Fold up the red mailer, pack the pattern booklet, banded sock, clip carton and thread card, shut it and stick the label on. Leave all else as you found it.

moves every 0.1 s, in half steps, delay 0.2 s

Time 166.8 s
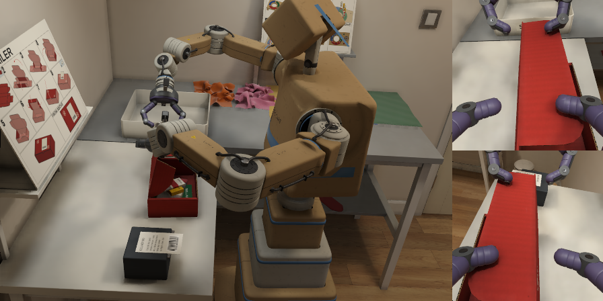C531 R461668556507556417401495489053t500464633i500534633e498624655 L464668528488556582599505512053t500536633i500466633e518629434

R493522508494502462500t500493507i500504506e482540458 L497520491516498465500t500506506i500496506
R499522510492504460500t500500502i500504505e484546459 L499518489516496463500t500501502i500497505
R503522509492504460500t500501504i500504506e488540458 L503518491516496465500t500502505i500495507e486540523
R508522509494504462500t500506501i500502503e490534461 L508522494516496465500t500497501i500498503e487546525
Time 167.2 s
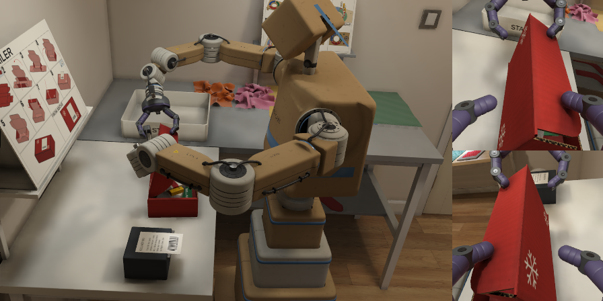C531 R458674558521548415403523489067t500456641i500540641e495631648 L462674526501547588597477511066t500543641i500460640e514634438

R517522506492506468500t500508500e499542479 L517522499516494470500t500495501e500554513
R524524504489508475500t500510496i500498498e506554500 L525520502516492478500t500504502i500502500e513558500
R526518504491506489500t500509496i500498498 L526516504511494493500t500501500i500502498e518546491
R525514502495502503500 L523510506504498506500t500498498e515530492
